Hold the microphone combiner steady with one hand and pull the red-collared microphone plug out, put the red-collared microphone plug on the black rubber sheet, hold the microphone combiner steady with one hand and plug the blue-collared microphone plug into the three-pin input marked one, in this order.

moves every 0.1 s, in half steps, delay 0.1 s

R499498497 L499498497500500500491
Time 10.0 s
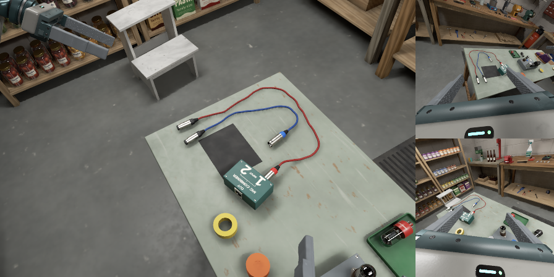C554 R532618275519544588589530466128e501642153 L423616403582556492520458412128e319642380

R491506509498502499500 L514506487499498502500
R479518523496504498500 L538518473499496506491
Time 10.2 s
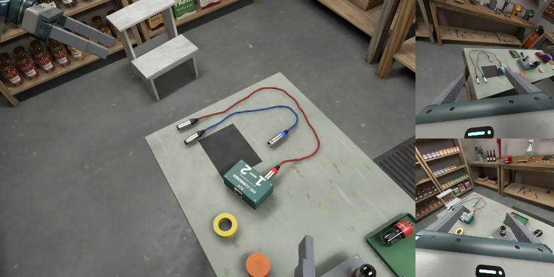C554 R532618275519544588589530466128e501642153 L423616403582556492521458412119e319642380

R464534542495508497500 L565534456498494512500
R453546557493512496500 L587546440496492516490
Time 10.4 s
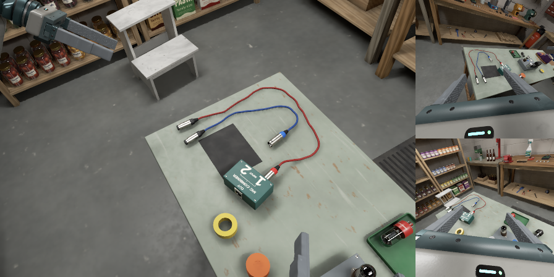C554 R530619277520544587589529465128e501643154 L426617401581558493522458412110e320641380

R446554566491514495500 L600552434495492518500
R440556572489514494500 L605554427494490519491e545446543
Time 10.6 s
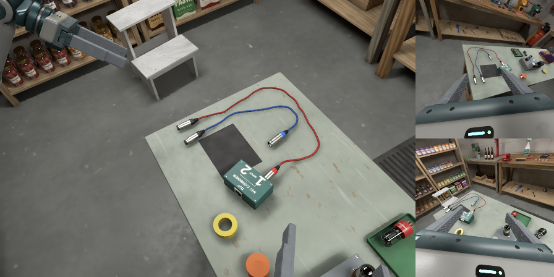C554 R527623282524546585588527461128e501645158 L434621396578562494527458413100e321639382

R440556572489514494500 L605556427494490519500e567452543
R440556572489514494500 L604556427495490518500e594474537
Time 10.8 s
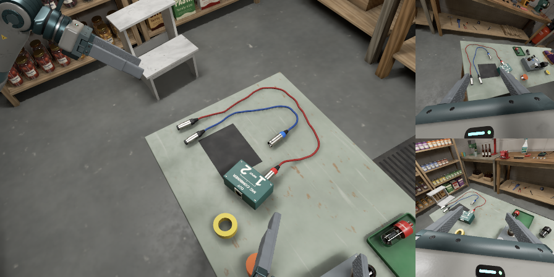C554 R522628288528548583587524457128e501648165 L442626391575566495531458415091e323634385

R441556571489514494500 L604554429495490518491e622504527
R441556571489514494500 L605554427495490518500e647528514
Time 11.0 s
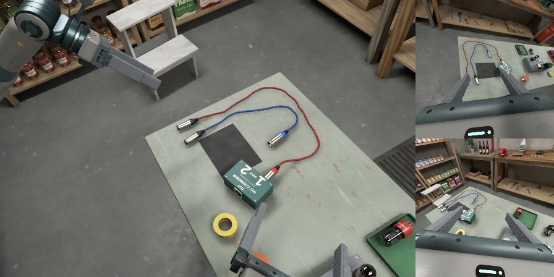C554 R518633294532550580585522453128e500652172 L450631386571570496536459416081e330631389

R440556572489514494500 L608552427497490519491e665540503
R438558573489514494500 L610554423497492519500
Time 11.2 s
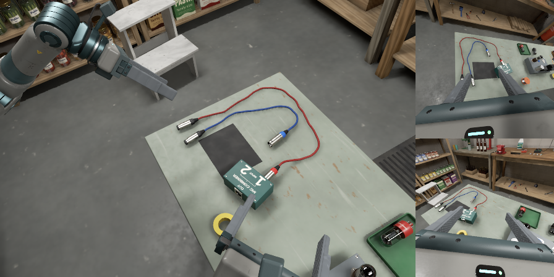C554 R513637300536552577584519449128e498655181 L459636380567574497541460418072e340632390

R438558573489514494500 L610552423497492519490
R439558571489514494500 L609552425496490520500
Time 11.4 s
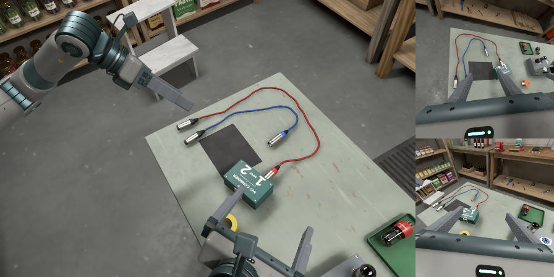C554 R509642306539554574582516445128e496658189 L468640375563577498545461419062e353636390

R439552570491514495500e497490585 L603550428497490519491
R445548563491512495500e549424561 L593546434496492516500
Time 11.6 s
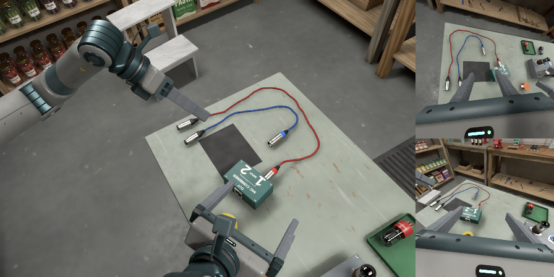C554 R504647312543556571580513441128e493661198 L476645369559581498549463421053e367639388

R452542556493512496500e585370548 L583540440497492514496
R457548554491512495500e588344559 L583542440497492514500
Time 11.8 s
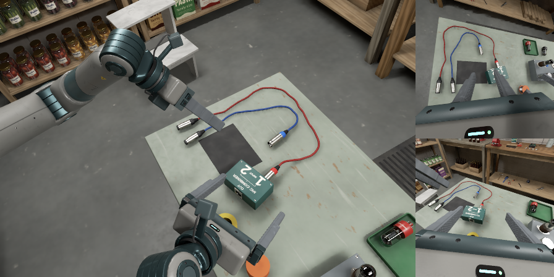C554 R499651318547556568578510438128e494658204 L484649364555584499553464423049e378641385

R458558557490512497500e564350583 L589548437496492516500
R464564558488512496500e536376597 L594556435495490518500
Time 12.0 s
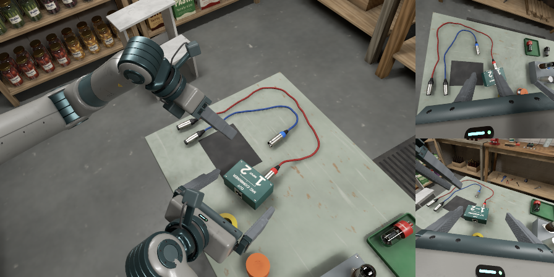C554 R496655323550557566576508435128e502647208 L491652360551586499556466424049e387642382

R473566558488512496500e511410597 L596566436497490519500
R486564551490510497500e495440584 L584570446497490519500
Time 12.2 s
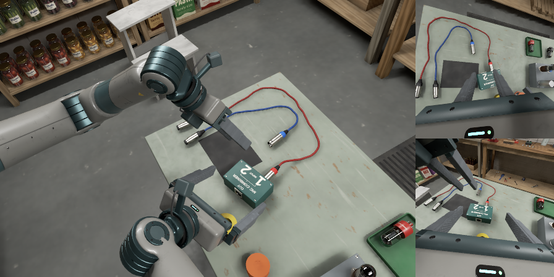C554 R493660328553558562574505432128e505636216 L498657355547588499559467427049e396643378

R497558544492510498500e488464569 L569574456499492515500
R505550532494508499500e490478547 L548570469498494512500
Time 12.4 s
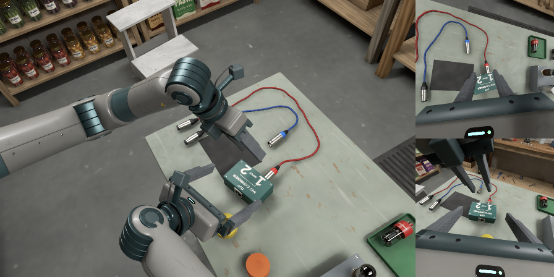C554 R492665332555559559571503430128e505630224 L505663351542591499563470428049e405644373

R510542524e492486532 L532564483498496508500
R510530515496504498500 L518546492
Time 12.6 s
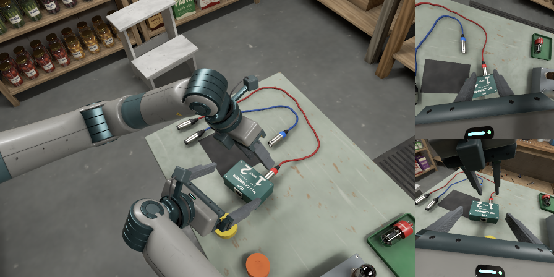C554 R492670335557560556570501428128e504628228 L509669348538592499565472430049e410645369

L507526495499498502500
R502506501
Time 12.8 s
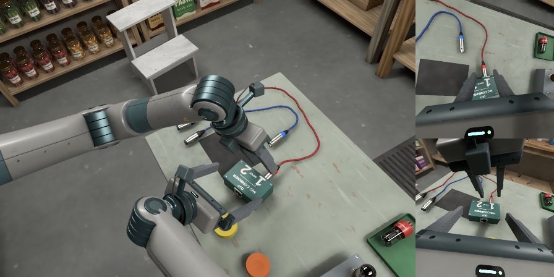C554 R493672336558560555569500428128e504627230 L511673348537593499566472430049e411646367

hold
hold
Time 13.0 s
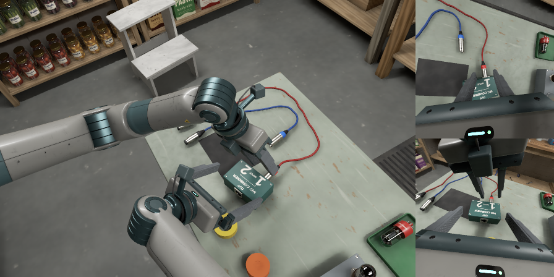C554 R493673337558560555569500427128e503627231 L511674348537593499566472430049e411647367

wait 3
R498496495 L497496496
hold
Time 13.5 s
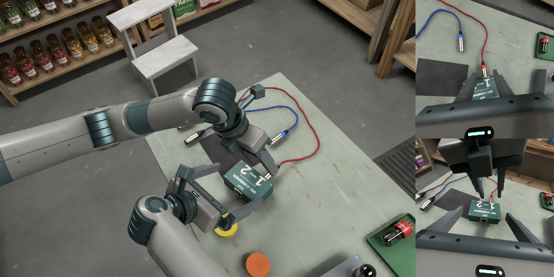C554 R494673337558560555569500427128e503627231 L511674348537593499566472431049e411647367

hold
L499496497
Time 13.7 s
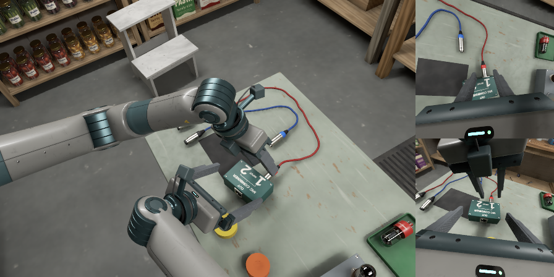C554 R494673336558560555569500427128e503627231 L511674348537593499566472431049e411647367

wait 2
R514518512502498501500e502494501 L507516499500500500493
R527536526e499494506 L517536502500500500485
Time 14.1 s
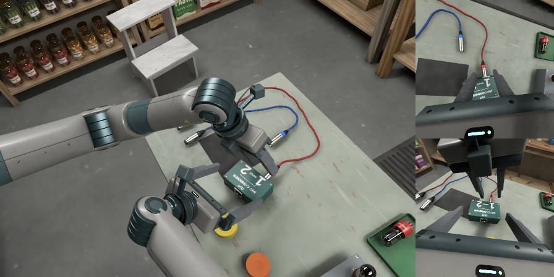C554 R494673337558560555569500428128e504627231 L511674348537593499566472431049e411647366

R535552532e498490512 L521550503
R535556532e496488516 L521552503
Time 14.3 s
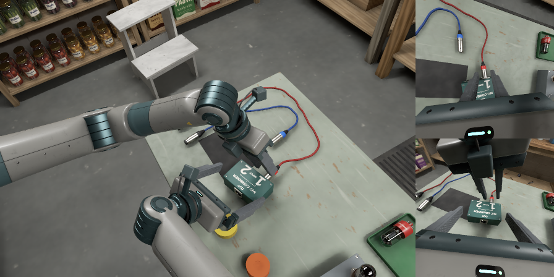C554 R496676339558560555569500428128e504627231 L512677348537593498566472431034e411647366

R529550527e495488518 L516544500
R521540520e496490516 L511536497
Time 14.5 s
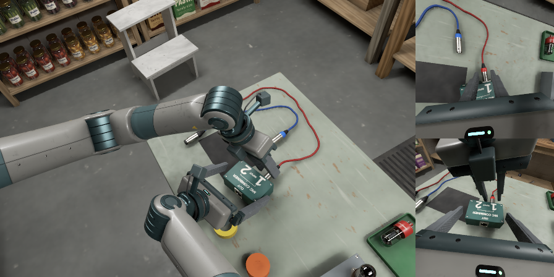C554 R500682342558560555569500428128e503625233 L515682348537593498566472431034e411649364

R512524511
L502512496
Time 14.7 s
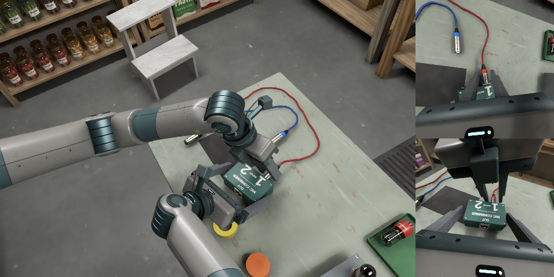C554 R501684343558560556569500428128e503625234 L515684348537593498566472431034e411650364

hold
R501500498499500502460 L499500497502500501465
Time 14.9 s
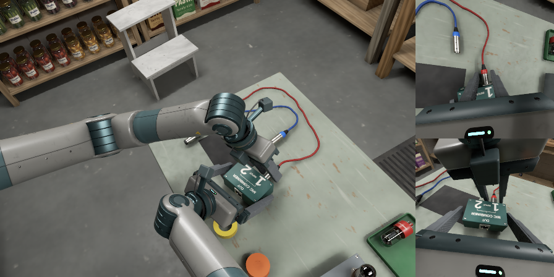C554 R501685344558560556569500428128e503625234 L515685348537593498566472431034e411650363

R499498497500500500460
R499498497500500500460
